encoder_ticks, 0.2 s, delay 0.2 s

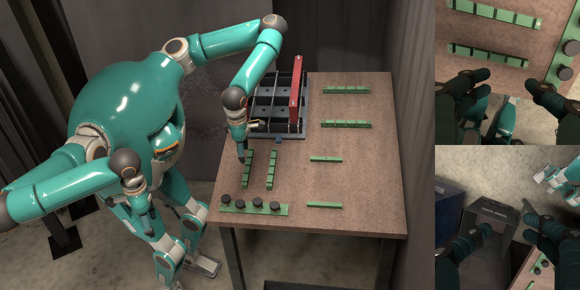R joints 26 111 16 132 -61 93 99, 310 -322 258, 0 0 -100, -68 73 0, 39, tips 0 -29 146, 12 27 147, -12 27 147. L joints 111 60 -84 131 -84 79 33, 347 106 132, -1 2 -100, 48 -88 -2, 43, tips 0 31 145, 12 -29 147, -12 -29 146. Torso joints 433. Base. Camera 975 -824 1267, -44 57 -69, 86 49 -14
2349,3308,2235,3545,1358,3105,3174,39,0,-29,146,12,27,147,-12,27,147,3309,2728,1092,3538,1087,2952,2423,43,0,31,145,12,-29,147,-12,-29,146,433,0,0,2048

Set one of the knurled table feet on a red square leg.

2347,3310,2232,3545,1358,3100,3172,39,0,-29,146,12,28,147,-12,28,147,3311,2522,1059,3429,1032,2918,2777,43,0,31,146,12,-29,147,-12,-29,147,434,0,0,2048
